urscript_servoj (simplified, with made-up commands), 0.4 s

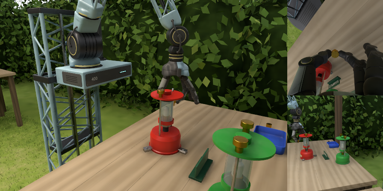R joints 12 24 29 133 -25 28 -5, 504 108 130, -1 1 -100, 75 66 0, 18, tips 0 -22 175, 30 95 177, 0 19 177, -30 99 175. Torso joints 569. Camera 876 -686 426, -53 79 -31, 83 56 0
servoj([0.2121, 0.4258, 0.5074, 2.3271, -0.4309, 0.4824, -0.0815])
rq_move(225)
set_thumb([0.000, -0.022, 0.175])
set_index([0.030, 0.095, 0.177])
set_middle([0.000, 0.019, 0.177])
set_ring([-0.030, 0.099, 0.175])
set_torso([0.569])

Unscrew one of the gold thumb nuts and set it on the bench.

servoj([-0.0499, 0.5230, 0.2628, 2.3431, -0.4140, 0.3211, 0.3987])
rq_move(249)
set_thumb([0.000, 0.005, 0.162])
set_middle([0.000, -0.022, 0.154])
